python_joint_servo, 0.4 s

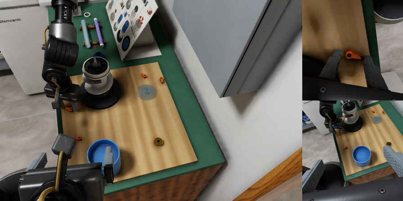R joints 83 50 -57 123 -65 22 -97, 453 -132 390, 2 76 -65, 100 0 3, 110. L joints 82 32 -123 126 -62 -26 -108, 347 230 36, 0 0 -100, -95 30 0, 42. Torso joints 819. Camera 541 -329 837, 12 57 -81, 99 -12 6
right.servo_j([1.447, 0.877, -0.997, 2.144, -1.136, 0.379, -1.685])
right.gripper.move(0.110)
left.servo_j([1.437, 0.555, -2.139, 2.202, -1.091, -0.453, -1.879])
left.gripper.move(0.042)
torso.move(0.819)

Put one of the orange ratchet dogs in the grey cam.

right.servo_j([1.447, 0.877, -0.998, 2.144, -1.136, 0.379, -1.685])
left.servo_j([1.425, 0.555, -2.141, 2.192, -1.084, -0.466, -1.890])
